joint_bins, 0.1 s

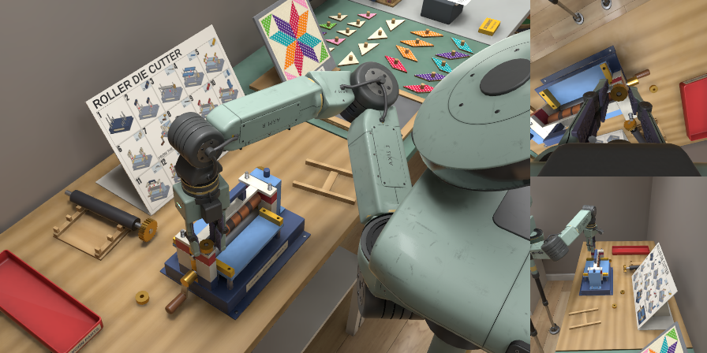R joints 56 113 -67 124 -58 95 97, 562 82 179, 0 0 -100, 40 92 0, 33. Torso joints 603. Base. Camera 59 607 1022, 42 -60 -68, -81 -58 1

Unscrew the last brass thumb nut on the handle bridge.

129 130 128 128 129 127 173 71 127 128 128 128
